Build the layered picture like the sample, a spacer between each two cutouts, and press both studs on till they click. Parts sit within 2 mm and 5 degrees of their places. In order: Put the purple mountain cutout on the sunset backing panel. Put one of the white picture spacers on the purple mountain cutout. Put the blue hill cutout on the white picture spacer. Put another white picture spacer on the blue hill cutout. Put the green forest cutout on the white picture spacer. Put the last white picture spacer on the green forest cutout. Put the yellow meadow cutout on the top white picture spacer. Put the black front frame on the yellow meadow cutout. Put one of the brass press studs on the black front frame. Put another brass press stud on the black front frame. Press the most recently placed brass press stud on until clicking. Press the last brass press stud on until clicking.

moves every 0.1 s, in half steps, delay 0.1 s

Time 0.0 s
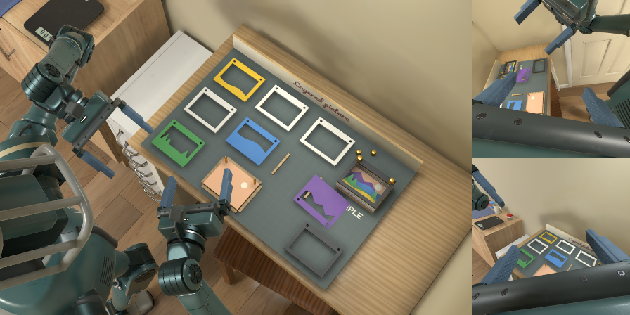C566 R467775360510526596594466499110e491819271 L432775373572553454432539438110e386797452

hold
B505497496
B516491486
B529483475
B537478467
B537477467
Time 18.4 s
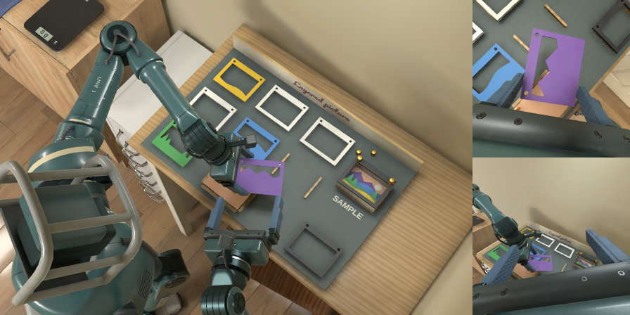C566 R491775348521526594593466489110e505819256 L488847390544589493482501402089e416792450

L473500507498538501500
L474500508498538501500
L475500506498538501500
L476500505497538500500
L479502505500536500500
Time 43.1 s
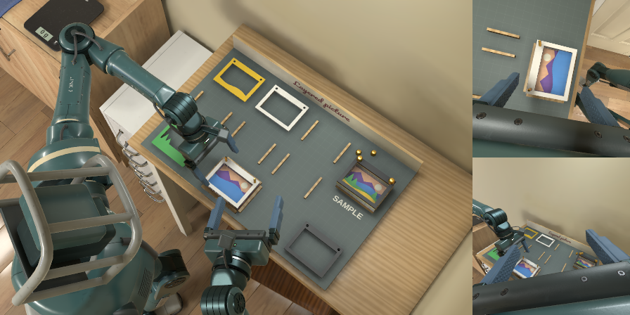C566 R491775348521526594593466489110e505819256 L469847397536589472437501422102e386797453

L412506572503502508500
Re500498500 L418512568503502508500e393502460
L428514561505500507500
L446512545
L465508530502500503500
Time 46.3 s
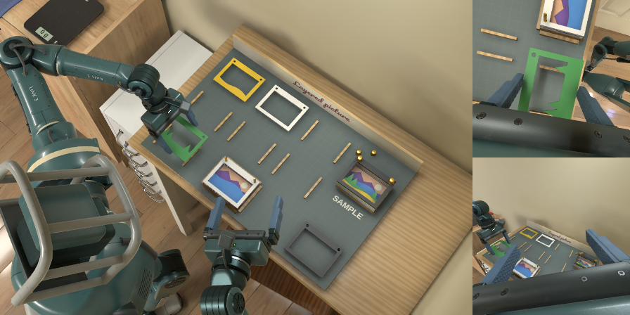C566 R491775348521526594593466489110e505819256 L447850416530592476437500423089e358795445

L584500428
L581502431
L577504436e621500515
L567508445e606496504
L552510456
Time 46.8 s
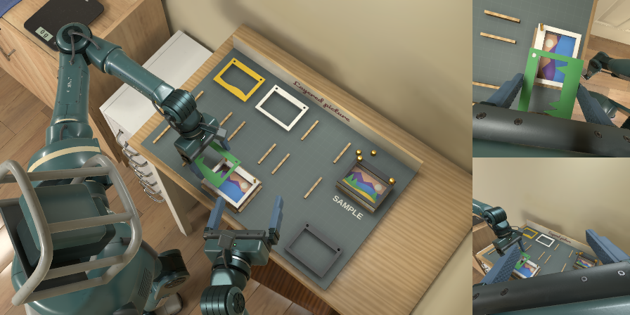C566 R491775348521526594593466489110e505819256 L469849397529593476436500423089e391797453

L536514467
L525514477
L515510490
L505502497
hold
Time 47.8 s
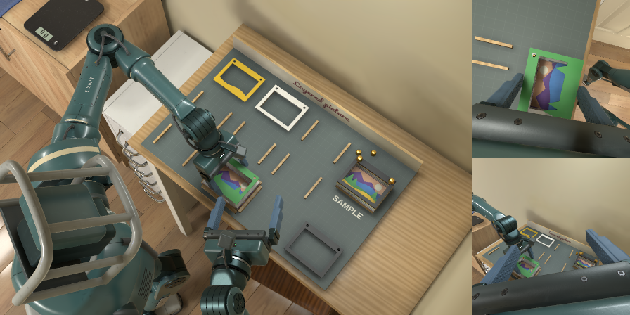C566 R491775348521526594593466489110e505819256 L478853389530592476436501423089e406798452

L498528501
L500530500
L500520500
hold
hold
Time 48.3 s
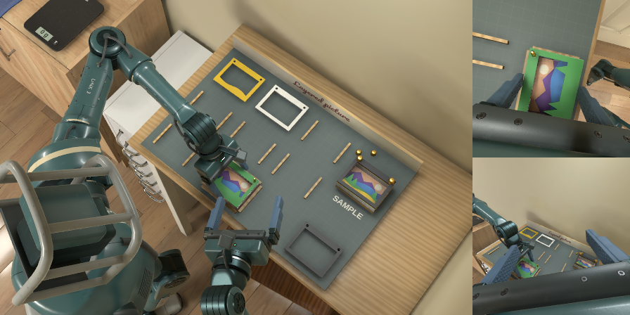C566 R491775348521526594593466489110e505819256 L478859389530592476436501423089e406800452

L500500500500500500513
hold
hold
hold
L500498500
L501482502
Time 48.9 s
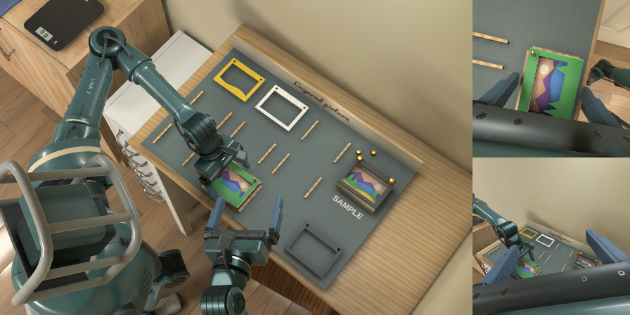C566 R491775348521526594593466489110e505819256 L478859389530592476436501423102e406800452

L503462505
L516450523
L530448545499500498500
L542462570
L552480584496500498500
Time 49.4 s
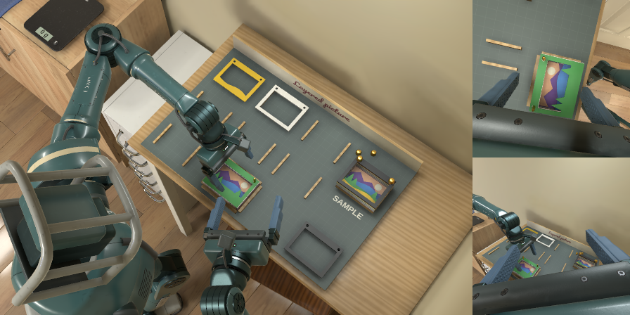C566 R491775348521526594593466489110e505819256 L480851393530592476436501423102e405797453

L556492590496500498500e501496502
L556496590498500497500e509496499
L556500590498500497500e516500498
L555504591498500497500
L555510591
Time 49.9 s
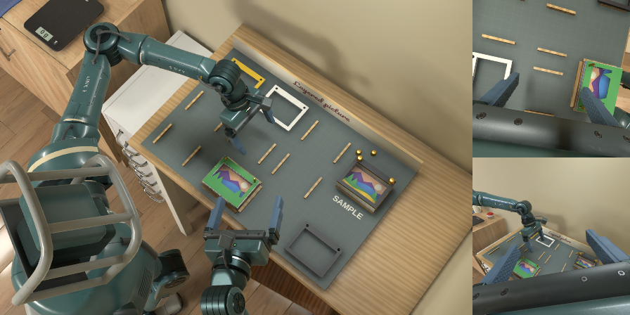C566 R491775348521526594593466489110e505819256 L496846418532591473436500423102e406796453

L555512588499500496500
L551512579498500497500
L542510570
L533508553500498497500
L521506534500498497500
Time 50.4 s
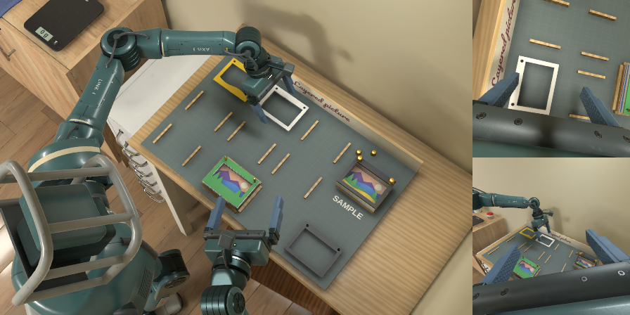C566 R491775348521526594593466489110e505819256 L509849440534590471436499423102e416799450

L510502517
hold
hold
hold
L500516500
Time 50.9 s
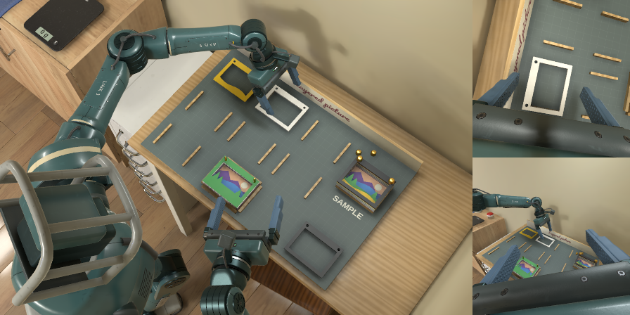C566 R491775348521526594593466489110e505819256 L512849444535589471436500423102e418799449

L500532500
L500544500499502498500
L500544500
L500540500
L500534500
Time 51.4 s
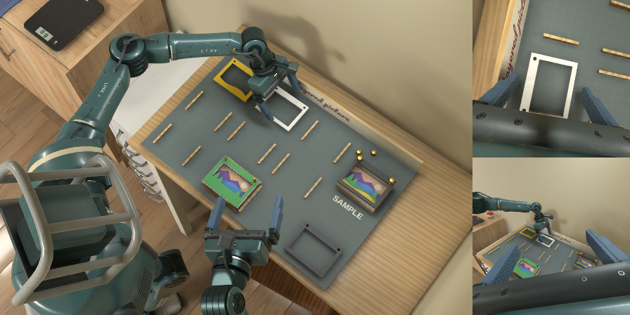C566 R491775348521526594593466489110e505819256 L512859444535589471436500423102e418803449

L500524500
L500514500
hold
hold
L500500500500500500483
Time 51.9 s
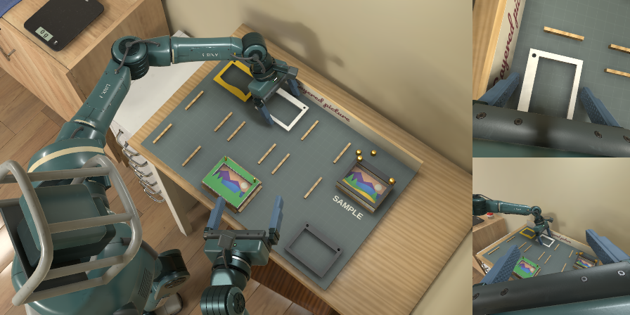C566 R491775348521526594593466489110e505819256 L512863444535589471436500423102e419805449

hold
hold
hold
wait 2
L500482500
L499462498
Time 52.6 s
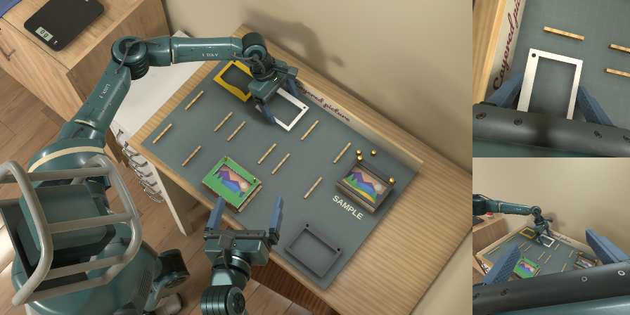C566 R491775348521526594593466489110e505819256 L512863444535589471436500423089e419805449

L496440491
L489430481e481464508
L473444455e466470511
L456468431
L447488415500500500500
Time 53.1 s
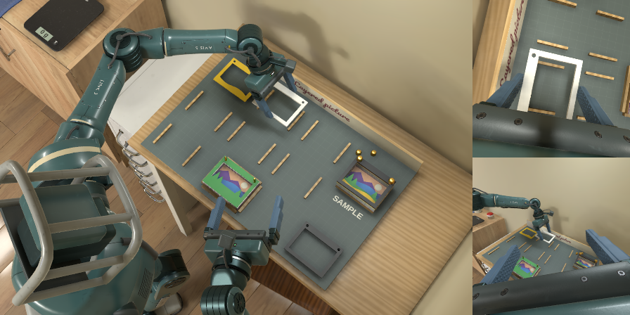C566 R491775348521526594593466489110e505819256 L509849440536589471436501423089e414799451

L445498412
L447502410
L448502412
L446500413
L446500413
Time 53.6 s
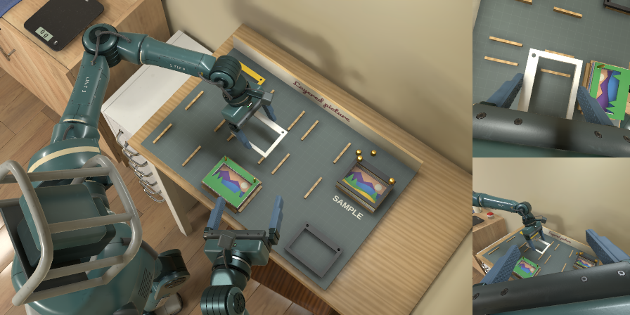C566 R491775348521526594593466489110e505819256 L495848416536589471436501423089e403798453

L448500416
L453502423
L459508436e500496500
L467512447
L477512460
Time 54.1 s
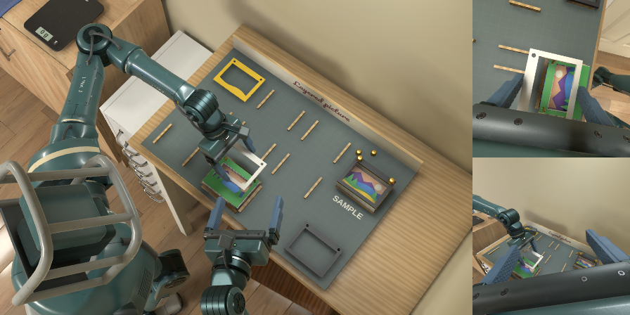C566 R491775348521526594593466489110e505819256 L482849395536589471436501423089e400798453

L483514473
L492508486
hold
L500500500
hold
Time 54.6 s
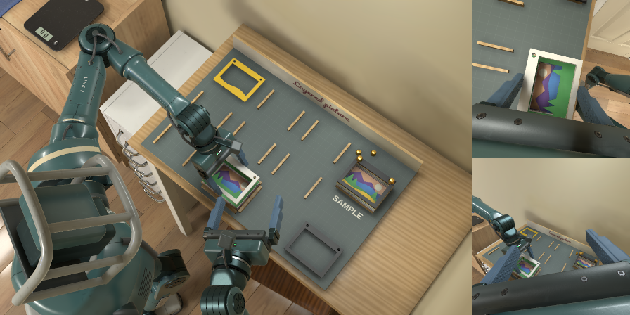C566 R491775348521526594593466489110e505819256 L478851389536589471436500423089e401798453

hold
L498504501
L500510503
L500516503
L500520500
L500524500
L500526500
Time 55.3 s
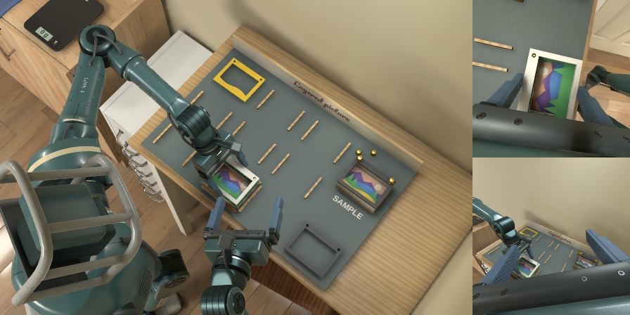C566 R491775348521526594593466489110e505819256 L478854389536589471436500423089e401799453

L500518500
hold
hold
hold
L500500500500500500513
hold
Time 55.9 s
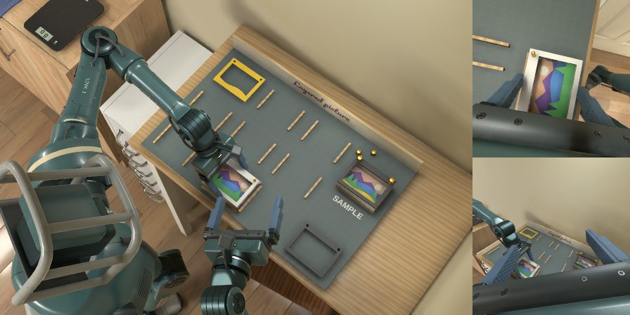C566 R491775348521526594593466489110e505819256 L478858389536589471436500423089e401800453

hold
hold
L500490503
L500472503
L501456519
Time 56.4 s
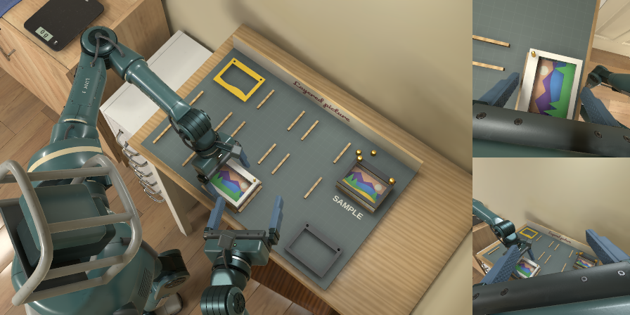C566 R491775348521526594593466489110e505819256 L478857390536589471436500423102e401800453

L503450547
L507458576
L507474593
L505488604501500502500
L506494609
